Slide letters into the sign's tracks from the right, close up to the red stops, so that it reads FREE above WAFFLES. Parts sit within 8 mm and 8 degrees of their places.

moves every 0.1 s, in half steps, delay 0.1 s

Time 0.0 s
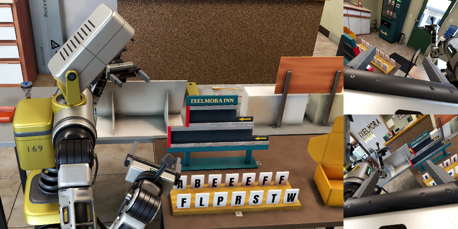C530 R494655461511507599594531488110e450712409 L470663584556507418418492443110e407722612

hold
R500494500 L500494500
R500480500e501480498 L500480500e502482501
R500464500e500464500 L500464500e500464500
R500454500e501454498 L500454500e501454503
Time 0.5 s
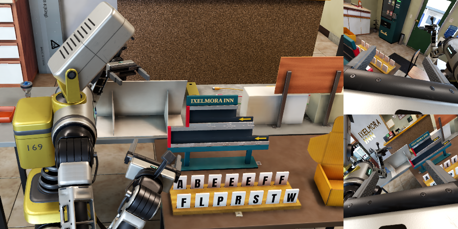C530 R494651461511507599594531488110e450710408 L470659584557507418418492443110e408720613

R500452500e504454497 L500452500e502454505
R500456500e503456499 L500456500e501456503
R500466500e495464504 L500466500e497464494
R500484500e493480508 L500484500e495478488
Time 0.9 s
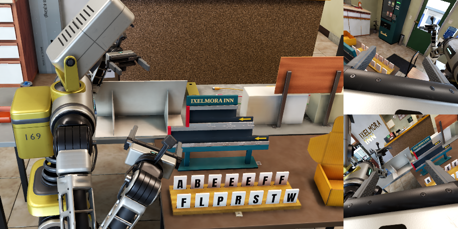C530 R494641461511507599594531488110e451700408 L470649584556507418418492443110e408710614

hold
R500500500 L500500500
hold
hold
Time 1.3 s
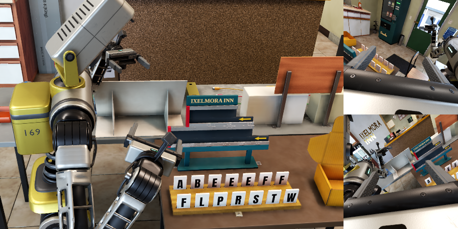C530 R494640461511507599594531488110e450698409 L470648584556507418418492443110e407707612

hold
B500500503
B500500511
B500500520
B500500529
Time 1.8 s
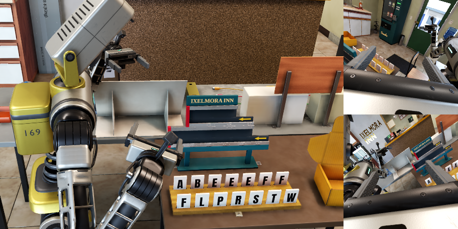C530 R494640462509507599594531489110e451698409 L469648584558507419419492442110e406707612

L499500502 B500500537
R502500501 B500500545
B500500552
B500500558
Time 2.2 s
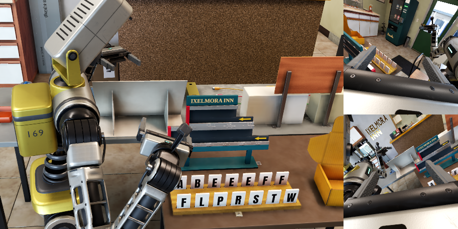C530 R500640471498507600595531500110e463698414 L461648590566507425426492433110e395707611

R499500502 B500500564
B500500570
B500500574
B500500577
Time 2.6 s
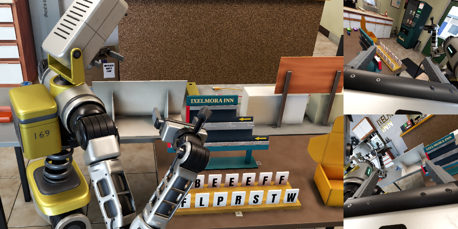C530 R506640489479507597593531518110e481698425 L445648597579507440440492420110e377707605

B500500579
L498500499 B500500580
B500500580
L500500500 B500500580
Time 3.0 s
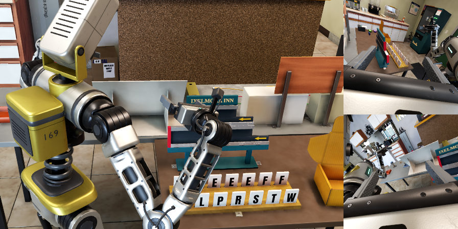C530 R509640511456507590586531540110e500698443 L423648602592507461461492408110e356707593

B500500578
B500500575
B500500572
B500500567
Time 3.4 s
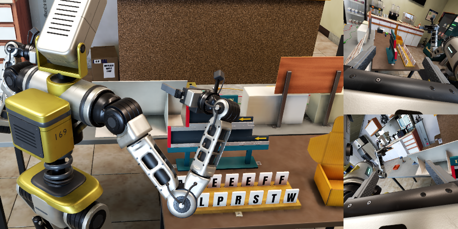C530 R507640534436507576574531559110e514698466 L402648602598507484484492402110e338707576

B500500561
B500500555
B500500548
B500500541
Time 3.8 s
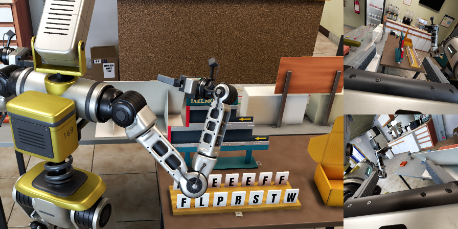C530 R501640551422507563561531572110e522698486 L385648597600507503503492400110e327707561

R501500498 L502500501 B500500533
B500500524
B500500515
R503500499 L502500501
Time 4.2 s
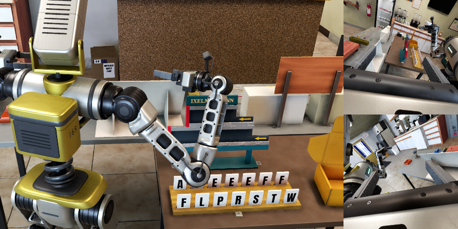C530 R497640560416507554553531579110e524698497 L377648594599507513514492401110e323707551

B507500501
B521500499
B537500500
B548500500
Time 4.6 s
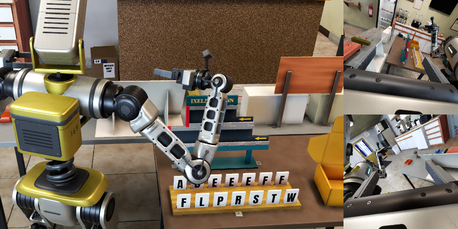C530 R497640563416507554553531579110e525698502 L377648596599507514515493401110e323707554

B554500501
B555500501
B550500500
B540500500
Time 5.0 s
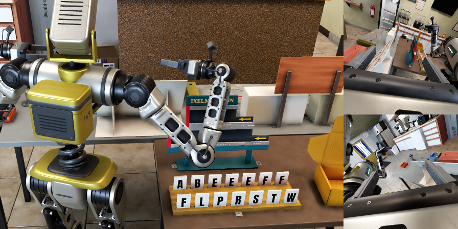C530 R503640586416507553553531579110e531698524 L382648619599507514515492401110e329707576

B527500500
B512500500
L498498495 B501500495
R498498495 B497500486
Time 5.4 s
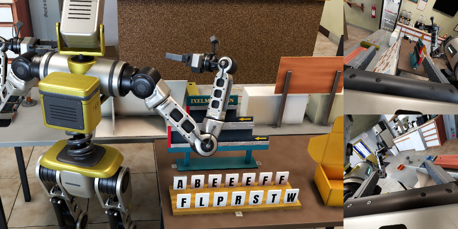C530 R506640600416507553553531579110e534698537 L386648633599507514515492401110e332707589

B498500474
B500500463
L504500502 B501500453
R501500498 B501500445
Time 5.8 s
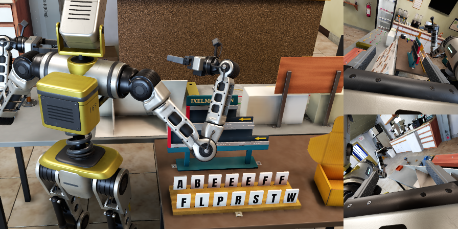C530 R509640592420507559558531575110e532698528 L391648634600507507508492401110e335707594

B501500438
B500500432
B500500427
L500500500 B500500424
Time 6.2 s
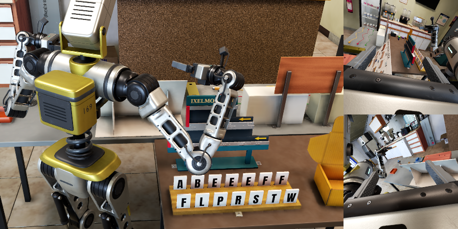C530 R516640576432507573571531563110e526698508 L408648639599507488489492401110e345707610

B500500423
R500500500 B500500423
B500500425
B500500429
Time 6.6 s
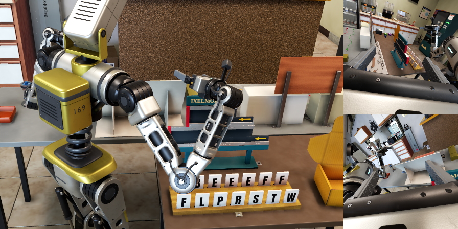C530 R519640553451507587584531544110e513698486 L429648640594507465466492406110e361707628

B500500435
B500500442
B500500450
B500500459
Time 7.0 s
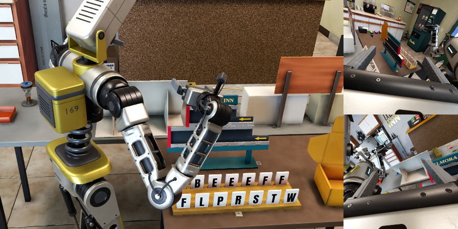C530 R518640534470507595591531526110e498698469 L447648637585507447448492415110e378707639

R499500502 B500500469
L497500501 B500500480
B500500491
R501500503
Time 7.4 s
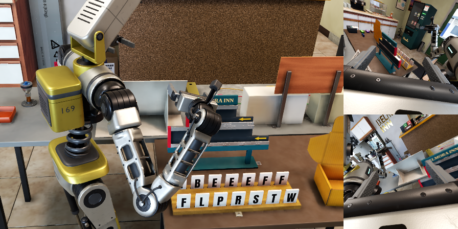C530 R515640525480507598593531517110e490698462 L455648635579507439439492421110e387707643

hold
hold
hold
R500508500496502503460
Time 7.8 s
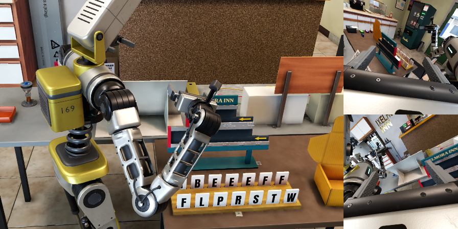C530 R515640525480507598593531517110e490698462 L455648635579507439439492421110e387707643

R501518498491504504460
R502532496485506508460
R504542497478508511460
R504550497475510514460
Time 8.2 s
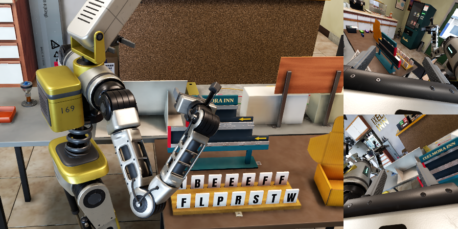C530 R516644525482513598593535512070e488698461 L455648635579507439439492421110e387707643

R502552496473512513460
R503554495473512513500
R503556495472512514500
R503556495470512513482
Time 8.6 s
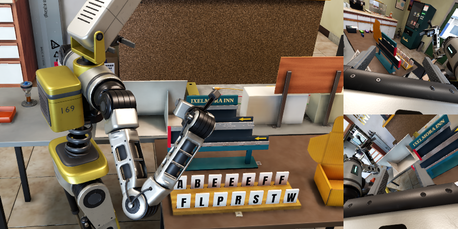C530 R516655524488530595589545496046e482697457 L455648635579507439439492421110e387707643

R503556495471512512500
R503558495473512513500
R502560492472512514500
R502558492473514513500
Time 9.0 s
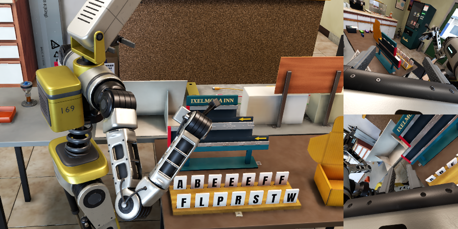C530 R517668523493549587583552478028e478695454 L455648635579507439439492421110e387707643

R504554493475518509500
R504552493476522507500
R504550493474522506500
R504550493476522507500
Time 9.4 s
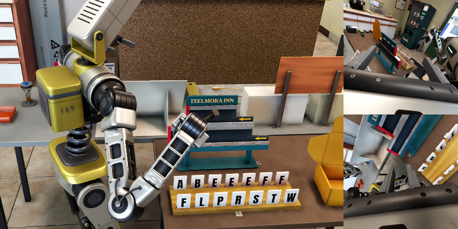C530 R518680521499565576574552457028e473694452 L456648635579507439439492421110e387707643

R504550493477522506500
R504550493477520508500
R502550492478518511500
R502552492479518514500
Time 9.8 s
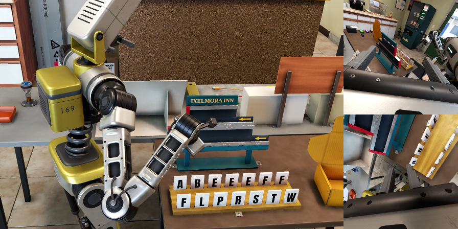C530 R518692520506578563563546437028e469692450 L455648635579507439439492421110e387707643

R499552493479518514500
R499550493477518513500e506478485
R500550491477518513500e513474484
R501550489475520512500
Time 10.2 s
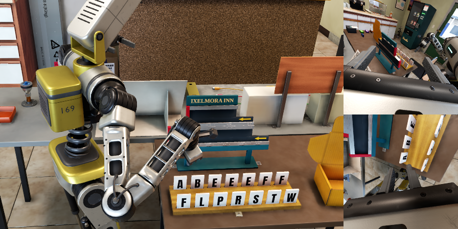C530 R518703518505588548548540422028e469689448 L455648635579507439439492421110e387707643

R501548489475522509500
R500544491474522506500
R501540489472522505500
R503534490471522503500
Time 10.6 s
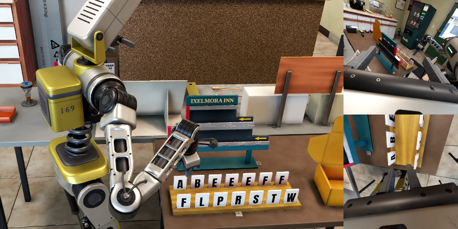C530 R519714516505595530532527409028e474684445 L455648635579507439439492421110e387707643

R504534488473522499500
R507546483480520491500
R510558481486516483500
R508552481488512484500
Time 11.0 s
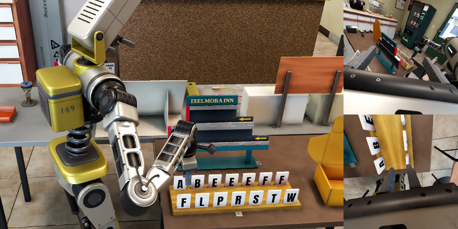C530 R520723513509599509517508402028e482679444 L456648635579507439439492421110e387707643

R506534485492508489500
R505516491496504495500
R501506498498502499500
hold
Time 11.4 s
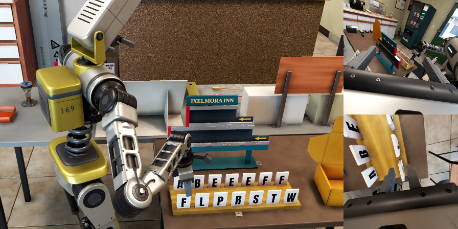C530 R521731510518598502511500401028e479681444 L455648635579507439439492421110e387707643

R500500500
R500502500
R500512500
R501524503
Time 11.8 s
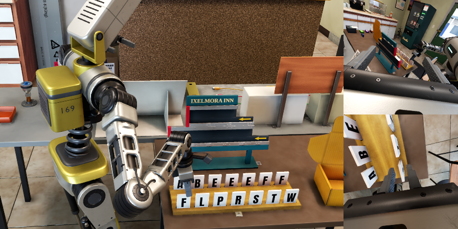C530 R521731510518598502510500401028e479681444 L455648635579507439439492421110e387707643

R500534504
R498536504
R499526502
R499512502
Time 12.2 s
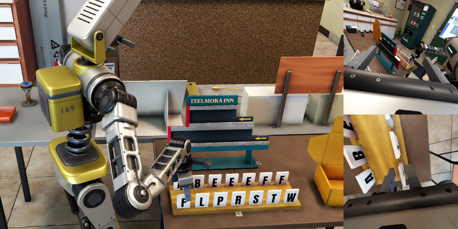C530 R521738510518598502510500401028e478683445 L456648635579507439439492421110e387707643

hold
hold
R500500500500500500472
hold
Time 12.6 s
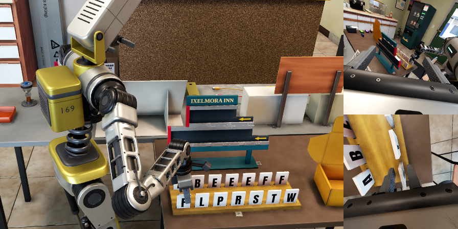C530 R521740511518598502510500401028e478683446 L456648635579507439439492421110e387707643

hold
hold
R500498500
R500486500
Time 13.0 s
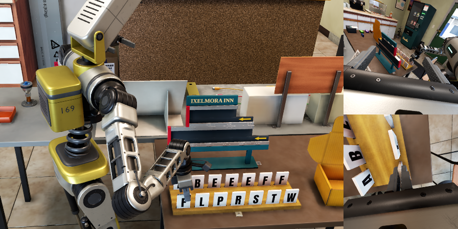C530 R521740510518598501510500401005e478683446 L456648634579507439439492421110e387707643

R499472502
R500454504
R500436509498500504500
R498422517495502513500e569480512
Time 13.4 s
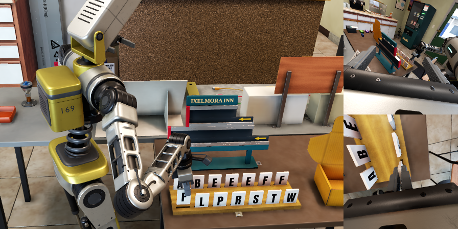C530 R521732511518598502510500401005e479682445 L455648635579507439439492421110e387707643

R498416524492500519500e602456517
R515424531494500506500e598456525
R532438538497500489500e575490538
R544450544498500483500e563524557
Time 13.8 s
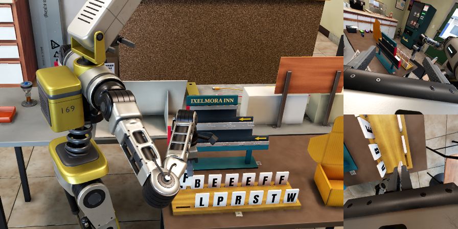C530 R523715517512599497510496401005e497675449 L456648635579507439439492421110e387707643

R554462552497500489500
R562468558496500495500e570524581
R564470562496500498500e574488574
R566468563496500498500e570466563
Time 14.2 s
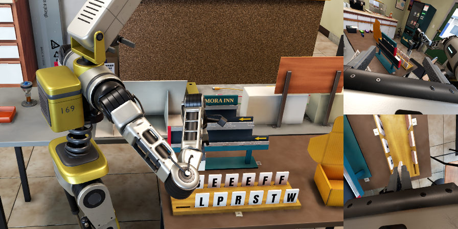C530 R535707529518598494510492401005e512681464 L456648635579507439439492421110e387707643

R568466564496500498500e565458565
R570464565496500498500e558458570
R571464566496498498500e550458572
R572466569496498498500e543456576
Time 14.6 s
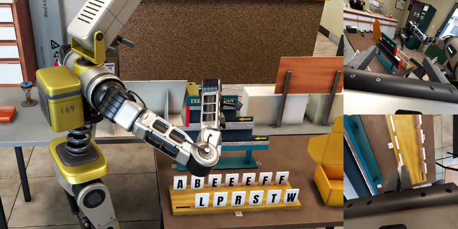C530 R550700543519598490510489401005e526673479 L456648635579507439439492421110e387707643

R572466569496500498500e539446576
R570464568496500498500e533438574
R570464568496500498500e525432575
R572466569496500498500e518426580
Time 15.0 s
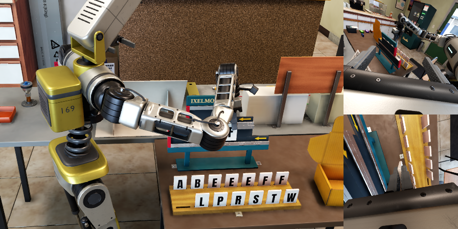C530 R565692557519597487510485402005e535661496 L456648635579507439439492421110e387707643

R570468568496500498500e509432584
R565472569496498498500e500450593
R547488573496498498500e489470601
R529506577496500498500
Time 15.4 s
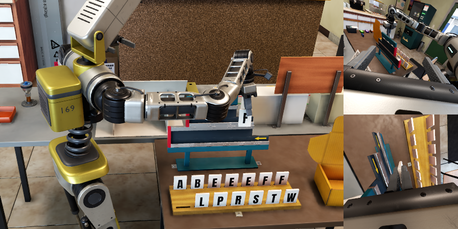C530 R580686572519597483510481402005e537647516 L456648634579507439439492421110e387707643

R514514567
R504514548
R499510527501498498500
hold
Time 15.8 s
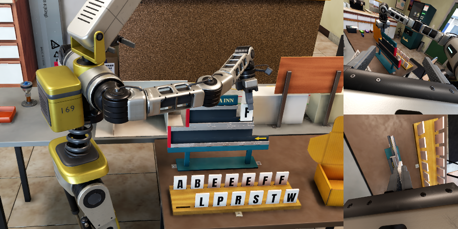C530 R583688584520596481509479403005e533644534 L456648635579507439439492421110e387707643

hold
hold
R498506512
R497512523
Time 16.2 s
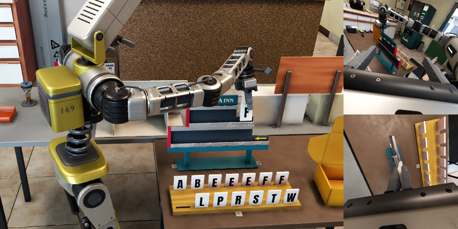C530 R582688585521596482510479403005e533645535 L456648634579507439439492421110e387707643

R498516521499500502500
R499516511
R499518502
R496518498
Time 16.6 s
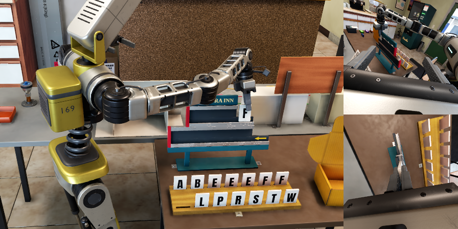C530 R582692588520596481510479403005e531645540 L456648635579507439439492421110e387707643

R492510498
R487502500
R482502499
R482502499
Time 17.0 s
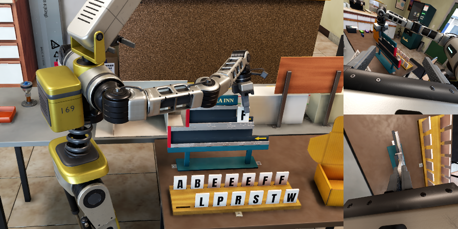C530 R580693588520596481510479403005e532647537 L456648634579507439439492421110e387707643

R487502500
R491502500502500501523
hold
R500502500
